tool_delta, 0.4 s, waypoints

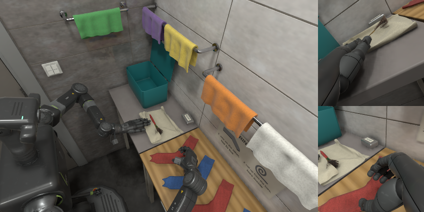R 94 826 441, -49 73 47, 60 -11 80, 47, tips 15 16 124, 21 78 125, 4 78 125, -13 78 121, -28 80 109. L -127 952 653, 46 88 10, -77 45 -45, 30, tips 55 -104 74, 27 -144 96, 5 -153 102, -18 -144 98, -40 -121 88. Base. Camera 1755, 0 73 69, 100 0 0

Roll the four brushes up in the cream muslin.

R500500500500500500501t500500500i500500500m500500500r500500500l500500500 L505475474493497501499t500500500i500499499m500500501r500499500l499498497
